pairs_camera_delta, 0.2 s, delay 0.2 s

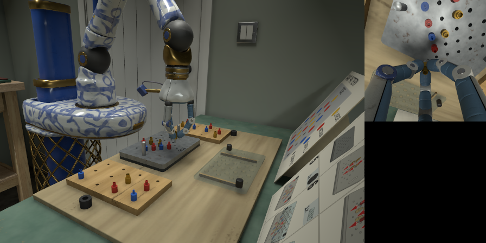R -19 32 646, -4 96 28, 49 -23 84, 7, tips 0 -11 146, 10 6 146, -10 6 146. Base. Camera 301, 3 -96 -28

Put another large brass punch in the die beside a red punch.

position x=+4 y=+14 z=+28 rotation rx=+0.4 ry=-0.1 rz=+0.1 grip=-7 thumb thumb_x=+0 thumb_y=+10 thumb_z=-5 index index_x=-13 index_y=-7 index_z=-7 middle middle_x=+13 middle_y=-8 middle_z=-8 | base forward=+0 left=+0 turn_left=+0.0
